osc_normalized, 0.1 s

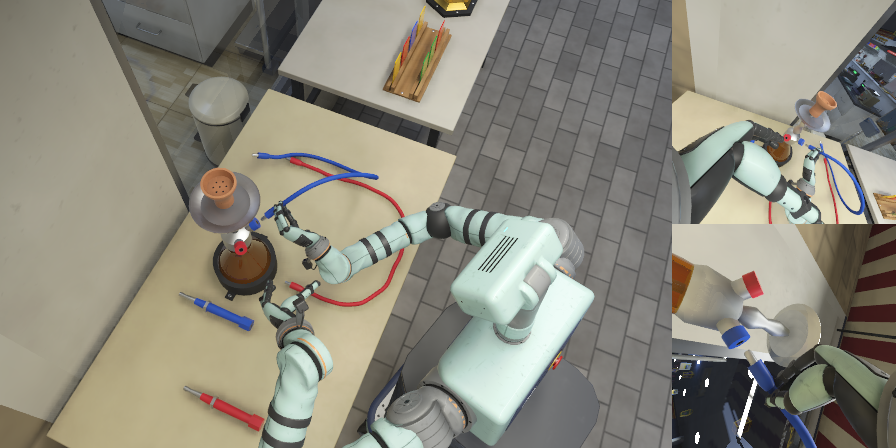R 629 41 1033, 91 -41 12, 19 64 74, 8, tips 14 26 106, 17 48 107, 3 46 107. L 408 219 1237, 31 -86 -40, -77 -48 43, 81, tips 13 10 103, 18 -89 104, 3 -89 105. Base. Camera 86 466 2260, 30 -35 -89, -75 -66 0

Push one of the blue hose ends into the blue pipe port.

[0.000, 0.000, 0.000, 0.000, 0.000, 0.000, 1.00, 0.000, 0.000, 0.000, 0.000, 0.000, 0.000, 0.000, 0.000, 0.000, 0.000, 0.000, 0.000, 0.000, 0.000, 0.000, -1.00, 0.000, 0.000, 0.000, 0.000, 0.000, 0.000, 0.000, 0.000, 0.000, 0.000, 0.000, 0.000]
